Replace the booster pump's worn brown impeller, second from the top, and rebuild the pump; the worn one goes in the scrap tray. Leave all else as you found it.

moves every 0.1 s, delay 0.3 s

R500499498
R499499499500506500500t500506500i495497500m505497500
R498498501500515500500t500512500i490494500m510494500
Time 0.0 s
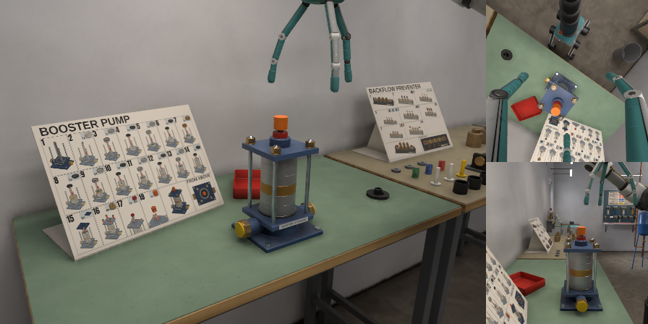C518 R539524449500600500421500439175t500404700i583548700m417548700e615465498

R496499503500526500500t500512500i490494500m510494500
R494501504500536500500t500511500i491495500m509495500
R493504505500543500500t500511500i490495500m510495500e503488492
R491505507501546500500t500511500i490495500m510495500e503486490
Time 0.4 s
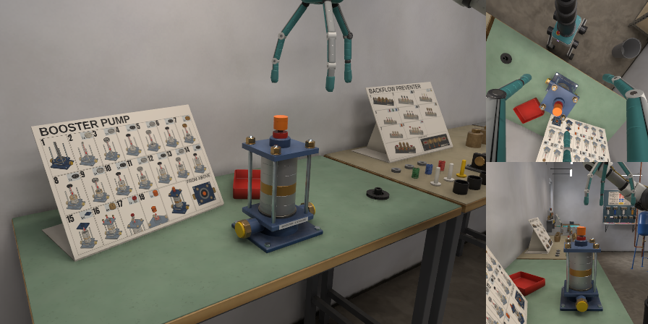C518 R538524450500600500415500447161t500413700i575543700m425543700e615465498

R490506508501547500500t500511500i491495500m509495500e503487490
R490507509500547500500t500511500i491494500m509494500e501490491
R489510510500547500500t500511500i491494500m509494500e500492492
R488511512500546500500t500511500i490494500m510494500e499494492
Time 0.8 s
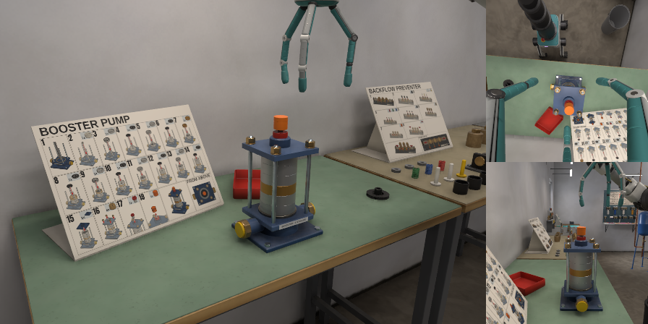C518 R536525452500600500400500493134t500427700i563537700m437537700e616461496

R486513513500546500500t500511500i490494500m510495500e497495491
R485514513500547500500t500511500i490494500m510494500e496496490
R485514514500547500500t500511500i490494500m510494500e495496490
R486514513501547500500t500512500i490494500m510494500
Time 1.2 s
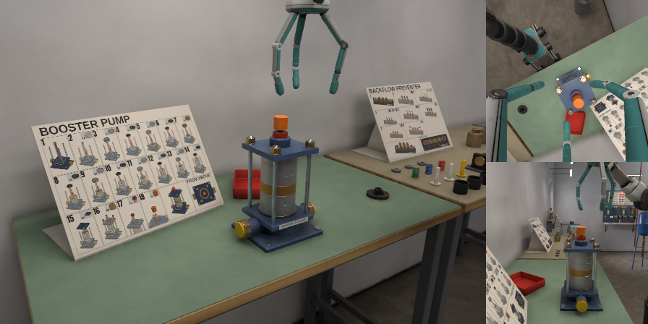C518 R532529456500600500411500546106t500442700i552530700m448530700e616458493

R488514512501547500500t500512500i490494500m510494500
R489513511501547500500t500512500i489494500m510494500
R490512509500546501500t500512500i489494500m511494500e494495487
R491511508500546501500t500506500i495498500m509495500
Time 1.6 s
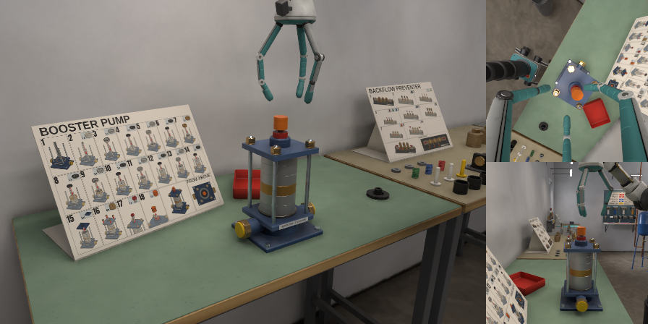C518 R527534461501600500449501586077t500456700i539522700m461523700e615456489

R492510506501543501500t500504500i495497500m505497500
R494509504501537500500t500505499i494497499m505497499
R496507502500526500500t500512497i486491496m512493496
R498504501500514500500t500503499i497498499m504498499
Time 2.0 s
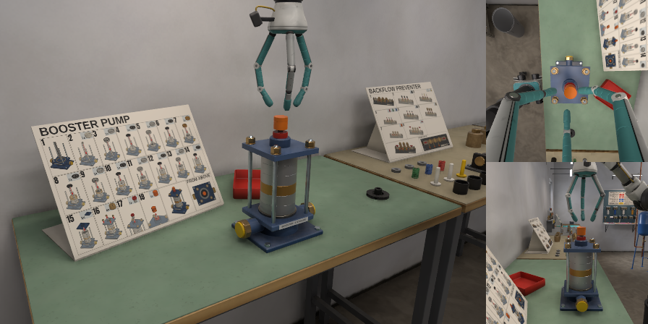C518 R524538465500600499500501600051t500469700i529517700m473516700e613454485

R500501499t500496501i503502501m497502501
hold
hold
hold
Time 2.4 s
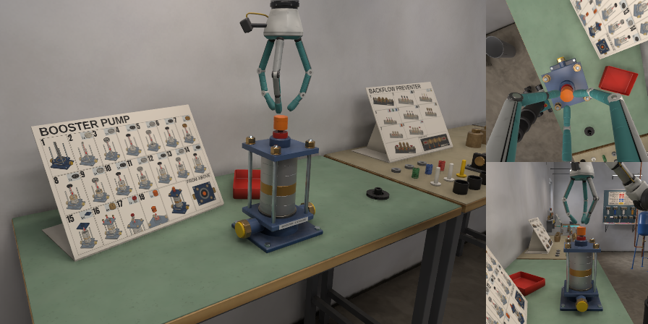C518 R523541466500600499529501596034t500476698i520511698m480511698e612454482

hold
hold
R500499498
R500498497
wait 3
R501500499
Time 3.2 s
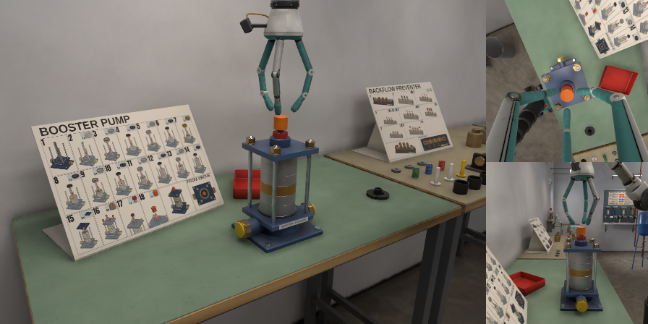C518 R523541466500600500529500596046t500471700i525515700m475515699e612454482

R501505499
R501510499e498502500
R501516499
R500518499
R500517499
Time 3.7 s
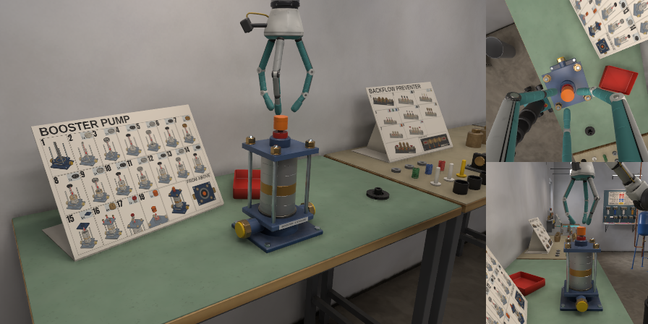C518 R523541466500600500529500596046t500471700i525515700m475515699e612453482

R500514499
hold
R500504498
hold
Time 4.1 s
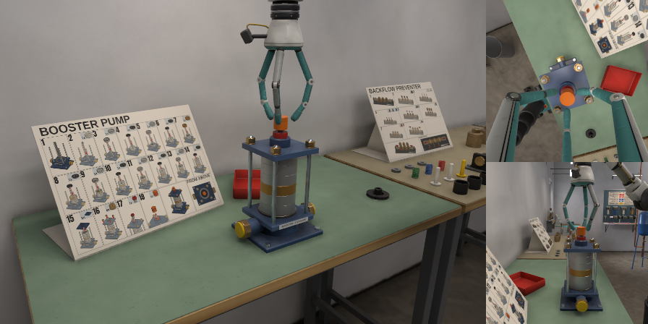C518 R523546466500600500529500596046t500471700i525515700m475515699e611455483

Rt500503500i498498500m502499500
Rt500505500i496497500m504497500
Rt500505500
Rt500505500i496498500m504498500
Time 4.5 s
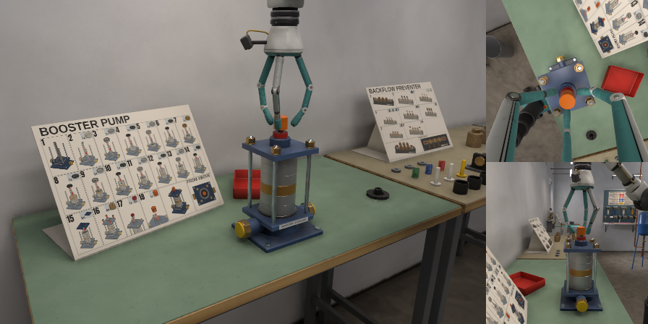C518 R523549466500600500529500596046t500471700i525515700m475515699e611455483

Rt500505500i496498500m504498500
Rt500505500i496498500m504498500
Rt500505500i496498500m504498500
Rt500501500i499500500m504498500
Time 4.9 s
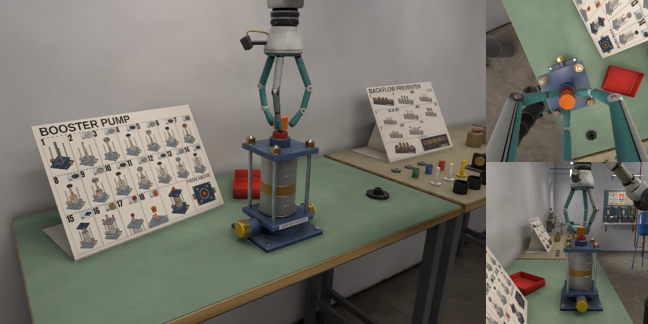C518 R523549466500600500529500596036t500476700i521512699m479512699e611455483

Rt500506498i493496498m507496498
Rt500518493i477487491m522487491
Rt500524490i470482486m529483486
Rt500523491m528483487
Rt500522492i471483487
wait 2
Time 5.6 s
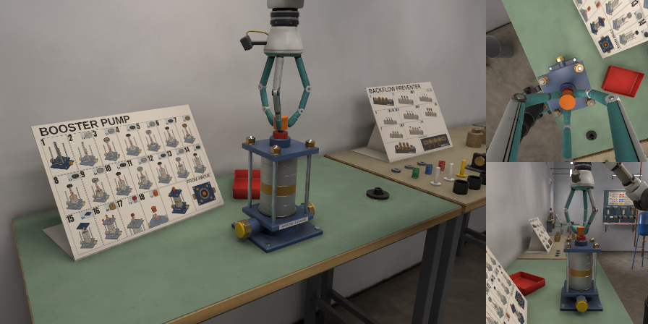C518 R523549466500600500529500596025t500482698i517510699m484510699e611455483

hold
hold
R500497500
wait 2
R500495500t500525491i467482485m531481485
R500492499t500528489i464480482m535479482
R500489499t500531487i460477479m539477479
R500486500
R501484499
R501483499
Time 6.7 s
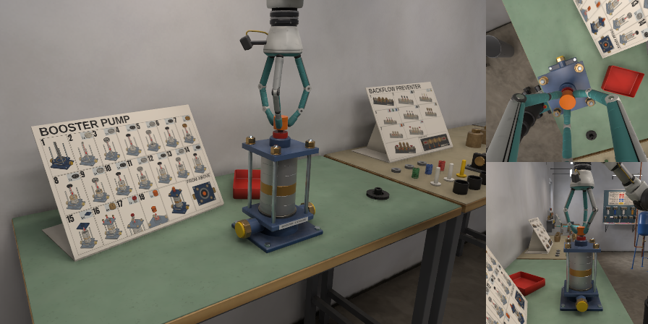C518 R523549466500600500529500596025t500483698i517510699m484510699e611455483

R501487499
R500489499t500523492i469480485m531482485
Rt500520493i472482487m529483487
R500495498
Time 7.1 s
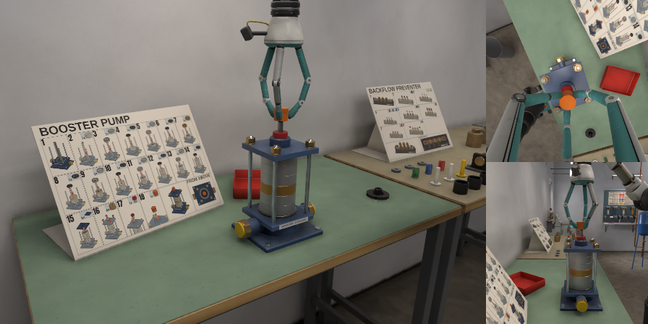C518 R523544466500600500529500596024t500483698i516511699m483510699e612454483

hold
hold
hold
hold
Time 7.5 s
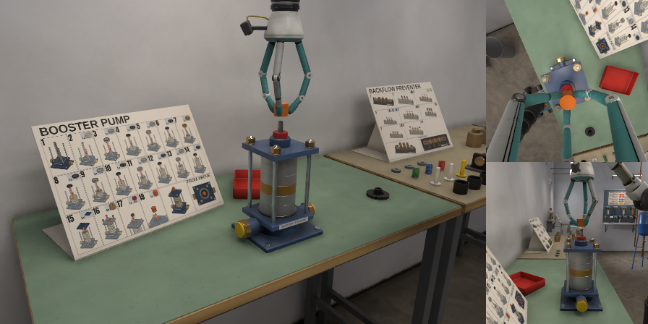C518 R523542466500600500529500596025t500483698i517510699m483510699e612454483

hold
R501500498
Re499499497
hold
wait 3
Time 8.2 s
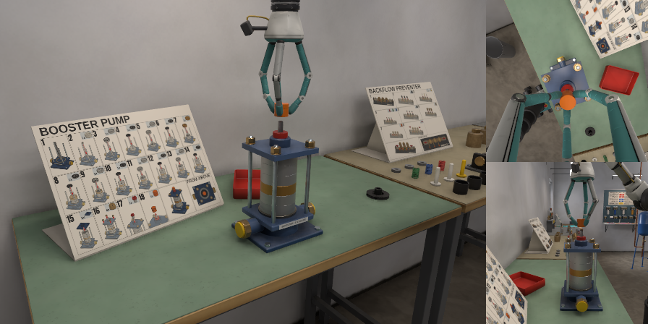C518 R523542466500600500529500596025t500483698i517510699m483510699e612454482

R503495502t500517495i476484489m525487489
R507491505t500514496i479486491m522488491
R514492511t500513497i481487492m519490492
R521499517t500512497i483489493m517490493
R528509524t500511497i484490494m516491494
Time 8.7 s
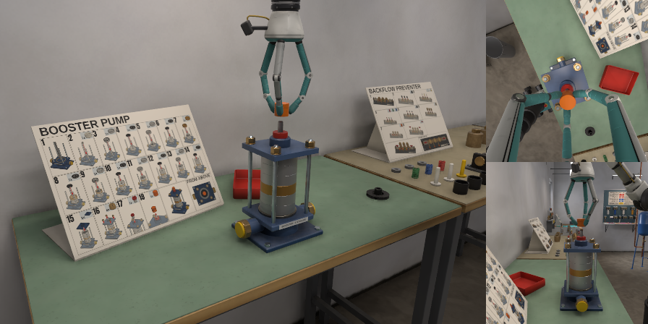C518 R523541466500600500529500596025t500482698i517510699m484510699e612453482

R534517530i484491494m515492495e528495525
R539526534t500511497i485492494m514493495
R542532535
R542538536i485492495
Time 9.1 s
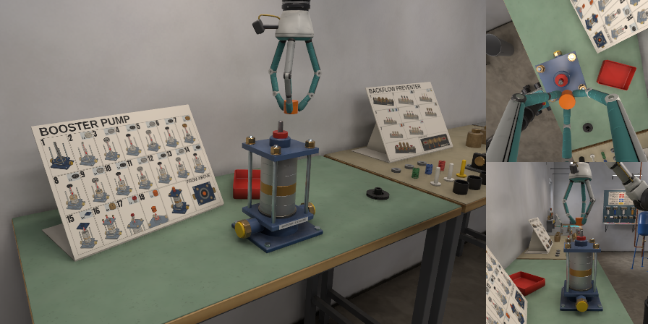C518 R530542473500600500529500596026t500481699i518509699m484509699e618451487

R541541536t500510497i486492495m513493495e529506528
R540543535
R539544533
R538547531
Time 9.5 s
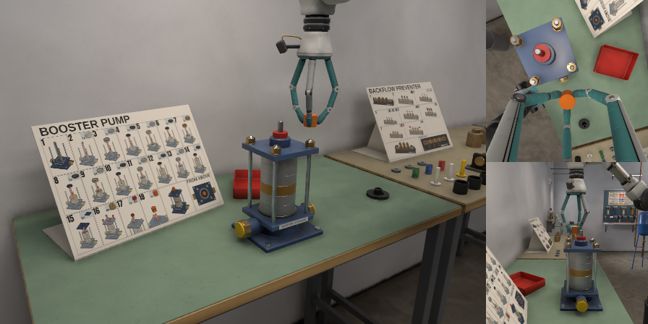C518 R544553485500600500529501596026t500481699i518510699m483510699e629451496

R536549530t500510498e517514522
R534552529e514517522
R532553527e517529531
R529555524e521546542
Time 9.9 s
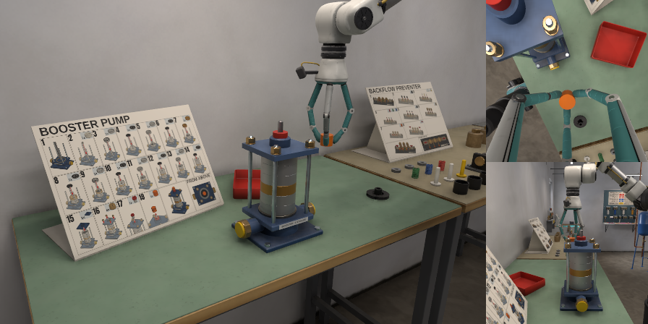C518 R557569497500600499529501596026t500481699i518510699m483510699e638454505

R526558522e524560548
R522558518e521566544
R516555513e517564536
R510548507e511555526
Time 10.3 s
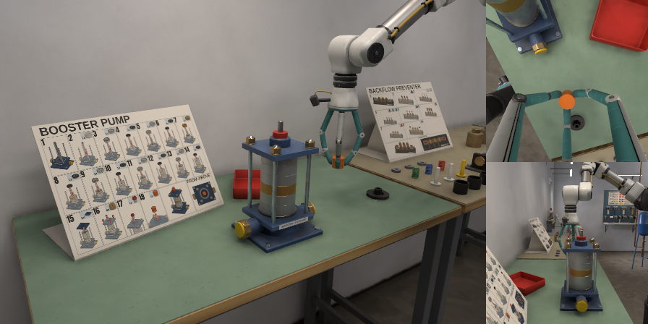C518 R568587506500600499529501596026t500481700i518510699m483510699e644462515

R505541503m512492495e504544517
R502530501e502532511
R501521499e501523507
R500511499e501514504
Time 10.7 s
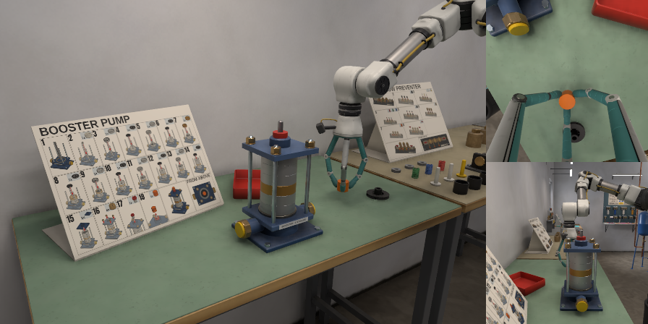C518 R574606511500600499529501596026t500481700i518510699m483510699e650483528

Re503508503
hold
Rm514492495
Rt500510497i487492496m513493496
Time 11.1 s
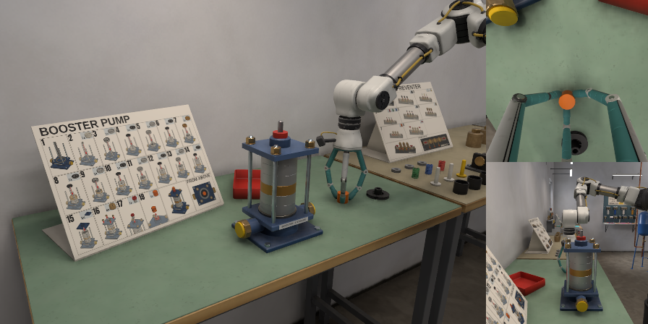C518 R574613512500600500529500596026t500481700i517510699m483509699e650492531

hold
Rt500505499i494496498m507496498
Rt500499500i500499500m500499500
Ri501500500m499500500
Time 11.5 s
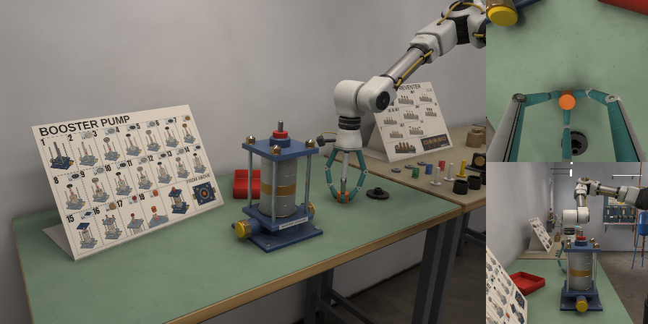C518 R574613512500600500529500596026t500481699i517510699m483509699e650493531

Rt500498500i501501500m499500500
Rt500498500i502501500m498501500
Rt500497500i502501500m498501500
Rt500497500i503501500m497502500
Rt500497500i501501500m498501500
Ri501501500m499501500
hold
R500495499
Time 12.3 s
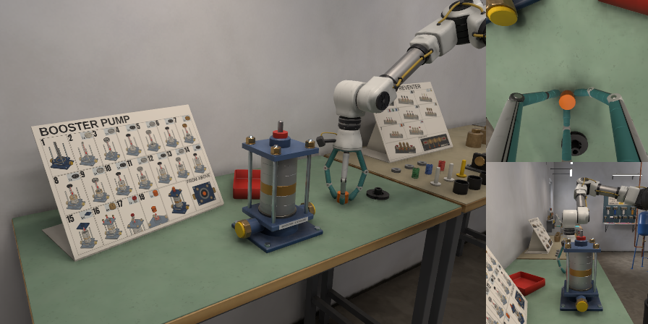C518 R574613512500600500529500596036t500476700i521512699m479512699e650493531

R500488499
R499478499t500496500i504502500m496503500
R499468498
R497458496
R493449492e506472492
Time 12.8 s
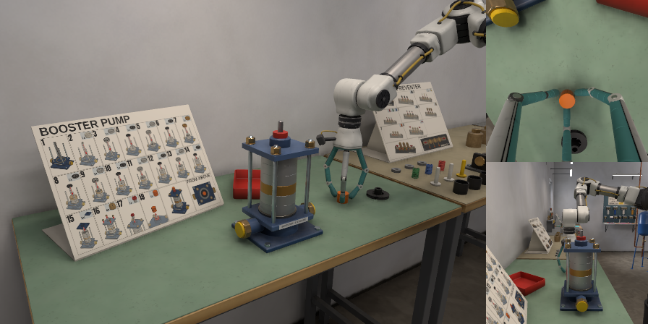C518 R574611512500600500529500596038t500475700i522513699m478512699e650492531

R488443487
R481440481
R476440477
R472442473
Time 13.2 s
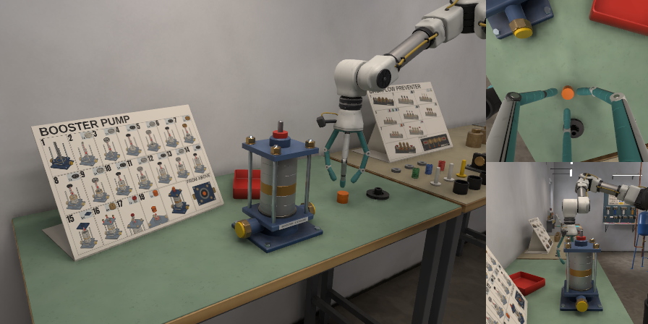C518 R573597511500600500529500596046t500471700i526515699m474515699e653485530

R468445470e477475481
R466447468e473475478
R464450466
R462452464
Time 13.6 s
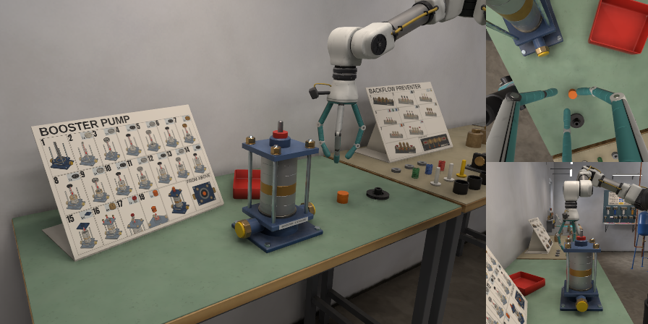C518 R564578503500600500529500596046t500471700i526515699m474515699e650476525

R461455463
R459458461
R458461460
R457463460e461490467
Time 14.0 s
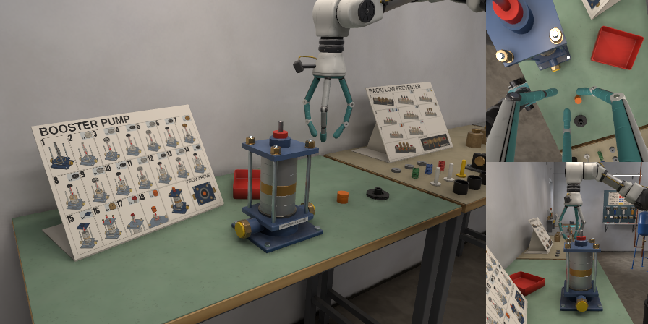C518 R552561492500600500529500596046t500471700i526515699m474515699e640467517

R458467461e462491465
R461473463
R465481466
R470489472
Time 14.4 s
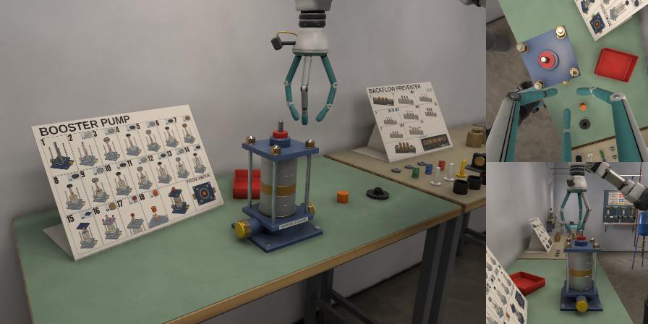C518 R538548480500600500529500596046t500471700i526515699m474515699e627463507

R477499478
R484510484
R491520490
R496528495
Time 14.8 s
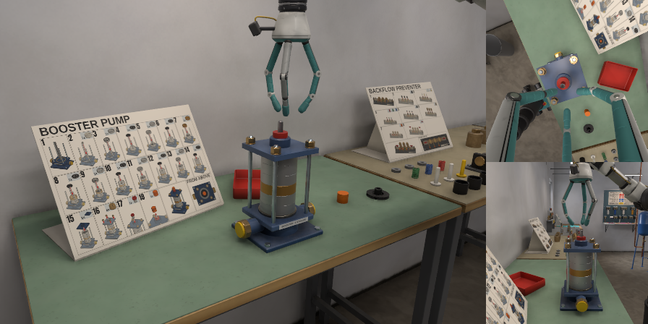C518 R526542469500600500529500596046t500471700i526515699m474515699e615462496

R499529498
R500526498e496509503
R500518499
hold
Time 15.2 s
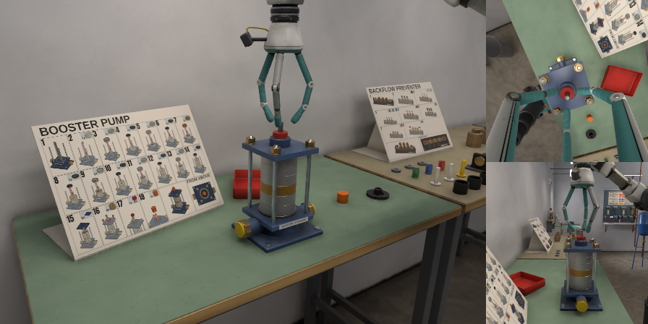C518 R523549466500600500529500596046t500471700i526515699m474515699e610465494

hold
hold
Rt500505500i496498500m504498500
hold
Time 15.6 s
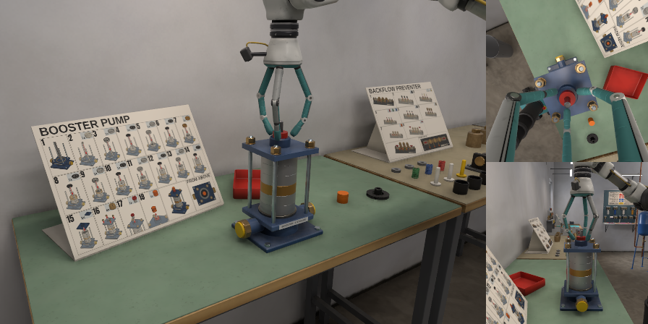C518 R523555466500600500529500596046t500471700i526515699m474515699e609468494

Rt500505500i496498500
Rt500505500i496498500m503498500
Rt500505500i496498500m503498500
Rt500505500i496498500m503498500
Rt500501500i500499500m503498500
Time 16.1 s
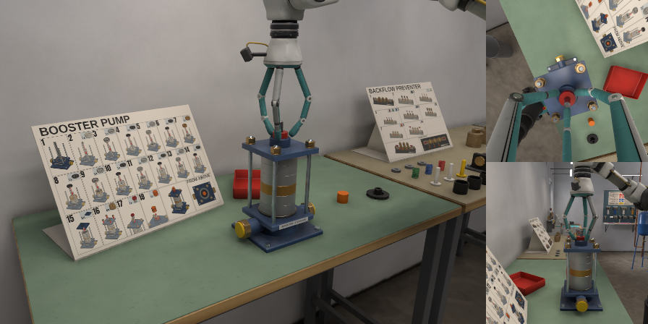C518 R523555466500600500529500596037t500476700i522513699m478513699e609468494

Rm503498501
Rt500504499i497498499m502499500
Rt500509497i491495497m506496497
Rt500511497i487493496m510494496
hold
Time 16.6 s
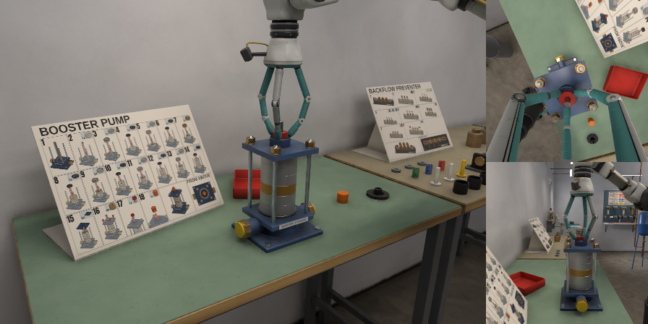C518 R523555466500600500529500596031t500479700i520511700m481511700e609468494

hold
hold
R500493499i489493497
R500484499
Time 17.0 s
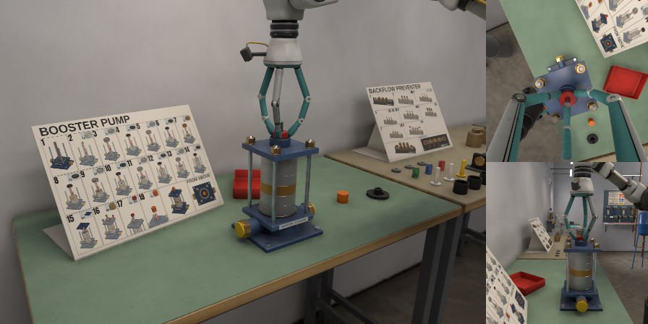C518 R523555466500600500529500596029t500481699i519511699m482511699e609468494

R500472499
R501463498
R501459498
R501458499t500511497i488492496m512493496e504486491
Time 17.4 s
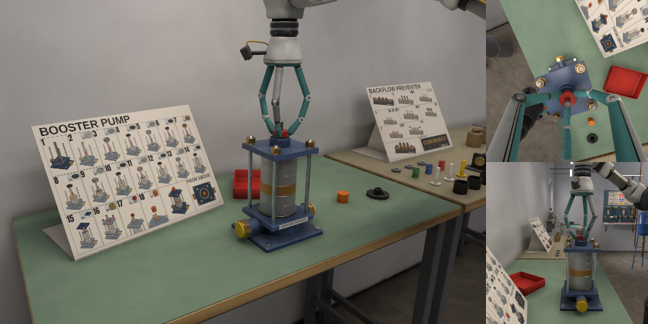C518 R523553466500600500529500596028t500481699i518511699m482511699e609467494

R502464503t500512496i486491495m514492495
R503471508t500513496i485490495m515491495
R507483517
R510493526
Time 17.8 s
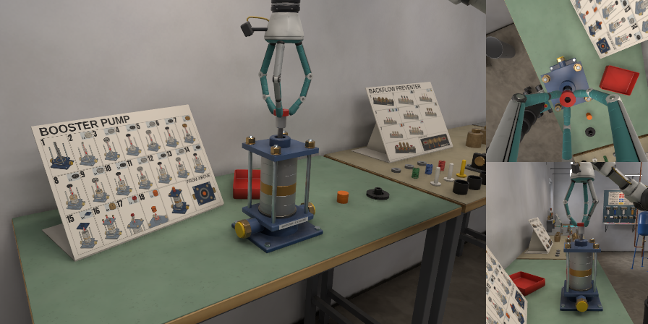C518 R523541466500600500529500596028t500481699i518511699m482511699e611463492

R513505535
R516514542
R518522548e520511529
R519529551
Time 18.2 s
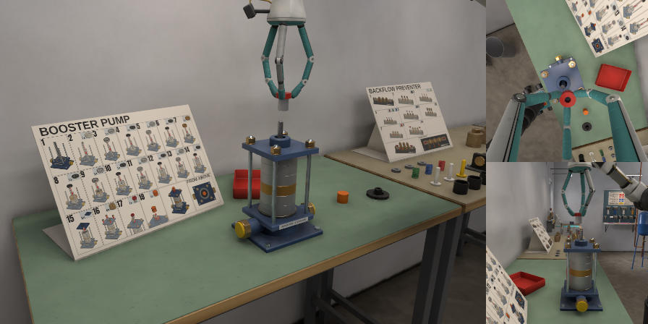C518 R525533471500600500529500596028t500482699i518511699m482511699e614461494

R520535552
R519540550
R518544547t500510497i487491495m513493495
R516546544t500508498i489492496m510494497e514523524
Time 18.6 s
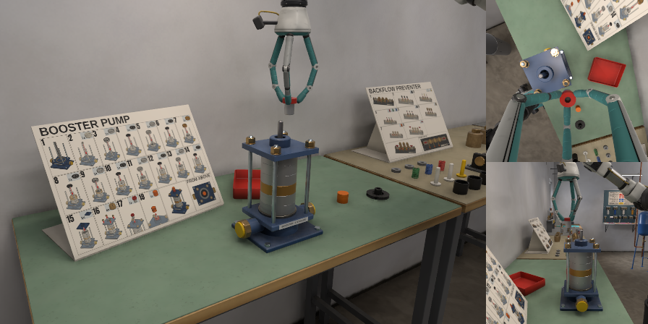C518 R530540487500600500529500596028t500482699i518511699m482511699e621464503

R515549541
R514552538
R513555534
R512558531e508531518
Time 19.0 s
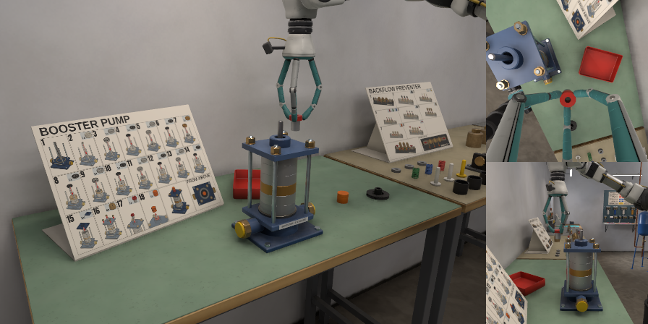C518 R537555504500600499529501596028t500481699i518511699m482511699e628471513

R510560526e503532515
R509562521e500531512
R506560515
R504556511
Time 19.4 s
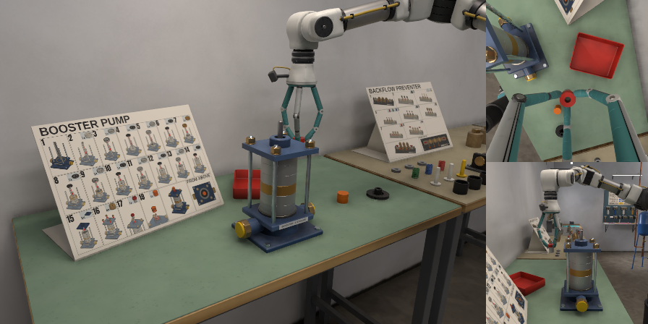C518 R541573516500600499529501596028t500481699i518511699m482511699e631481520

R502548506
R502540502
R501529499
R500520498
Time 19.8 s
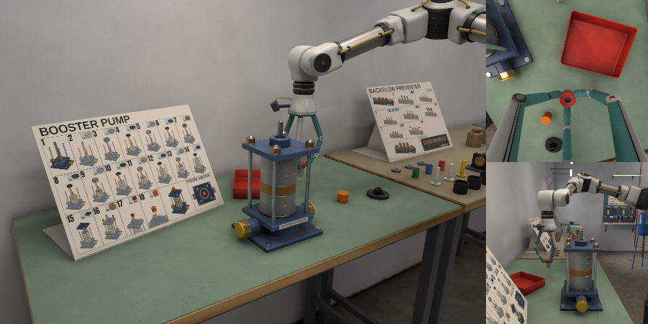C518 R544594523500600499529501596028t500481699i518511699m482511699e631491523

R500511499t500510498i488492496m512493496
Rt500511497i486491495m514492495e498501499
R500500499t500512496i484490494m515491494
hold
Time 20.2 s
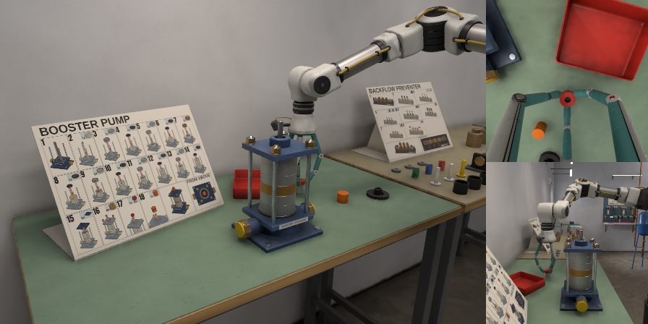C518 R544606524500600499529500596028t500481699i518511699m482511699e629498524

hold
Rm515491495
Rt500506499i492495498m508496498
Rt500501500i500500501m500500501
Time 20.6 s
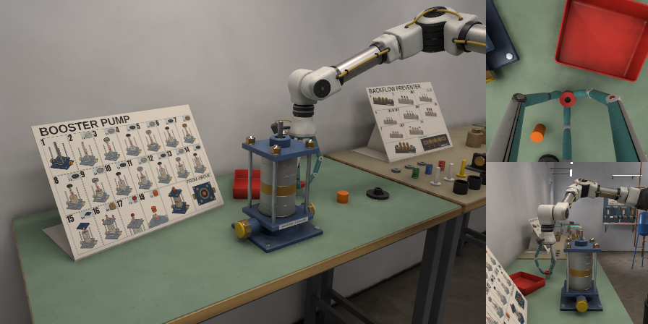C518 R544607524500600500529500596028t500481699i518511699m482511699e629498524

Rt500499500i501500500m499500500
Rt500499500i501501500m499501500
Rt500498499i502501499m499501499
Rt500497500m498501500
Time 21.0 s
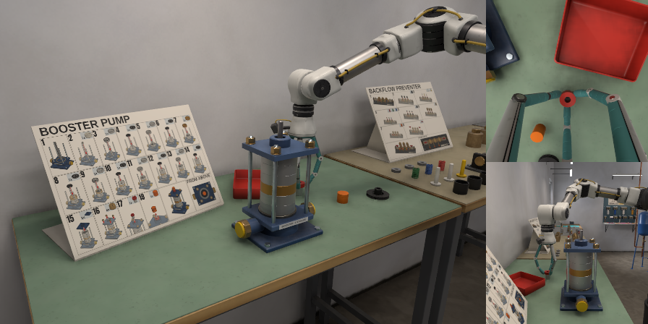C518 R544607524500600500529500596030t500480700i519512700m481511699e629498524

Rt500497500i503501500m497501500
Rt500496500i501501500m498501500
Rt500497500i501500500
hold
R500495498
R500488498
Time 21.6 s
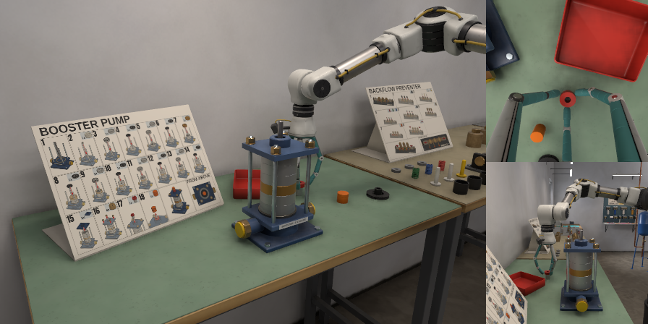C518 R544607524500600500529500596038t500475699i522513699m478513699e629498524

R500478498500501500500
R500468498
R499457497500502500500t500504500i496498500m503498500
R498448494500503500500
R496441490500504500500t500504500i496498500e504469492
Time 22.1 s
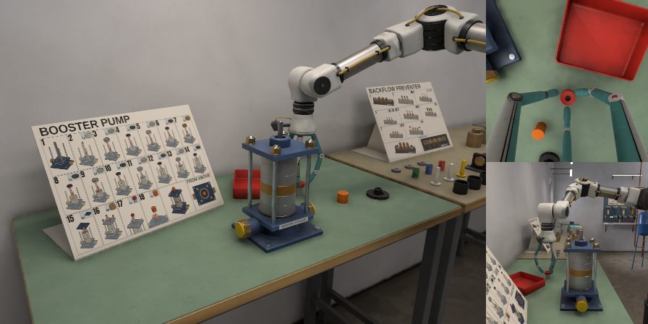C518 R544604524500600500529500596039t500474699i522513699m478513699e629496524

R494437484500504500500t500501500
R491435478500504500500t500505498i493496498m506496498
R489436473500503499500t500501500i500499500m500500501
R487440467500504499500t500504499i495497498m505497499
